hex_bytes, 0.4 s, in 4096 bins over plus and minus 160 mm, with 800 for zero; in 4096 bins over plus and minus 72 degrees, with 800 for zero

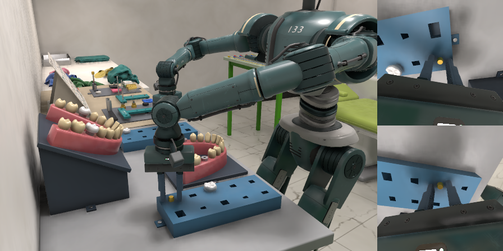R -85 419 1222, 0 100 -1, 70 0 71, 27. L -49 419 697, 0 100 0, -100 0 0, 27. Base. Camera 469, -1 33 94, 100 2 0

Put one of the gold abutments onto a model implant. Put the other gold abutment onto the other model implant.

7FE800809800800800EAB800800800800800800EC3800800800
